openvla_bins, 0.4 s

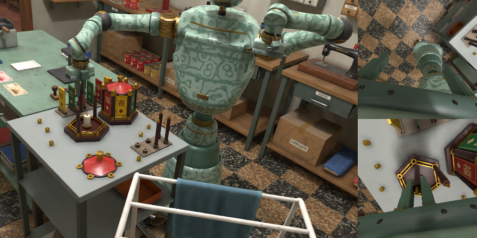R -426 -117 1469, -12 86 50, 73 -26 63, 14. L 315 -176 1285, -13 86 49, -95 -26 20, 110. Base. Camera 852, 13 -86 -50

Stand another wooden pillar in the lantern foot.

117 130 133 128 128 128 1 128 128 128 128 128 128 255 128 128 128
